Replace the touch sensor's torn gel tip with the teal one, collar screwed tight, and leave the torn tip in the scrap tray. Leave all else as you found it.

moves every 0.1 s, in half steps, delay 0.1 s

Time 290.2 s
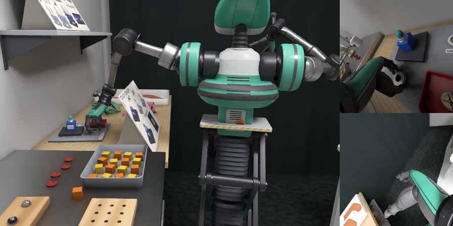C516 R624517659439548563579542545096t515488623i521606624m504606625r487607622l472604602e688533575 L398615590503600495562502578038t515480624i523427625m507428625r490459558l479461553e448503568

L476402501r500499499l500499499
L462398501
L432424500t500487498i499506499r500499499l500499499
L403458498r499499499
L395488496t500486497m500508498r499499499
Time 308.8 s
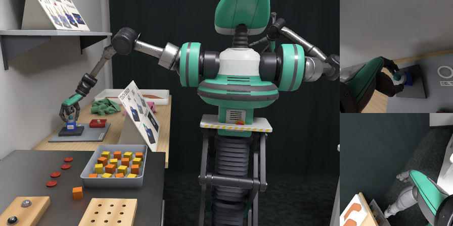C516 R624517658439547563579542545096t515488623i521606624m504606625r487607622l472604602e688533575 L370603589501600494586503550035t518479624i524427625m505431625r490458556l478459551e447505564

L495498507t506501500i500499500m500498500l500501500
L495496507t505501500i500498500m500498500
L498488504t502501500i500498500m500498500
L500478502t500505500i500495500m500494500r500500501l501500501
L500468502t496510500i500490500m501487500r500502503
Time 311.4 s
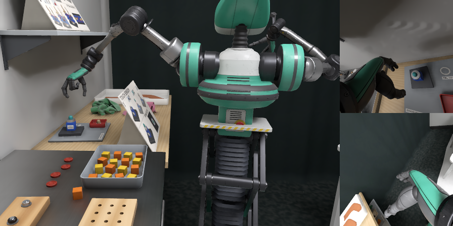C516 R624517658439547563579542545096t515488623i521606624m504606625r487607622l472604602e688533575 L379570587501600494587502550067t515495624i524412625m506412625r490460566l478461559e459484553

done
